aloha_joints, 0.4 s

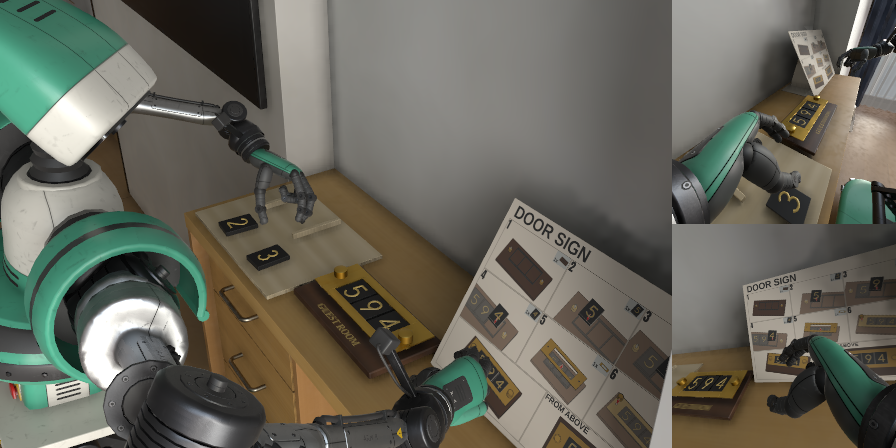R joints 39 108 -66 125 52 16 86, 429 -299 941, 26 76 -59, 96 -20 17, 55, tips 15 11 124, 24 82 125, 7 82 125, -10 40 66, -22 39 59. L joints 94 76 -103 100 146 -50 -37, 450 217 925, -32 -53 -79, -74 65 -14, 56, tips 15 -11 124, 24 -82 126, 6 -82 125, -10 -41 65, -21 -39 60. Torso joints 243. Base. Camera -96 -971 1701, 41 75 -52, 86 -50 -4
[1.633, 1.335, -1.793, 1.745, 2.547, -0.874, -0.654, 0.58, 0.015, -0.011, 0.124, 0.024, -0.082, 0.126, 0.006, -0.082, 0.125, -0.010, -0.041, 0.065, -0.021, -0.039, 0.060, 0.679, 1.893, -1.160, 2.179, 0.901, 0.287, 1.501, 0.58, 0.015, 0.011, 0.124, 0.024, 0.082, 0.125, 0.007, 0.082, 0.125, -0.010, 0.040, 0.066, -0.022, 0.039, 0.059, 0.243, 0.000, 0.000, 0.000]

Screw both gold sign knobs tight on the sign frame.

[1.567, 1.762, -1.869, 2.163, 2.572, -0.250, -0.361, 0.58, 0.015, -0.011, 0.124, 0.024, -0.082, 0.126, 0.007, -0.082, 0.125, -0.010, -0.041, 0.065, -0.021, -0.039, 0.060, 0.666, 1.895, -1.144, 2.176, 0.886, 0.291, 1.527, 0.58, 0.015, 0.012, 0.124, 0.024, 0.082, 0.125, 0.007, 0.082, 0.125, -0.010, 0.040, 0.066, -0.021, 0.039, 0.059, 0.241, 0.000, 0.000, 0.000]
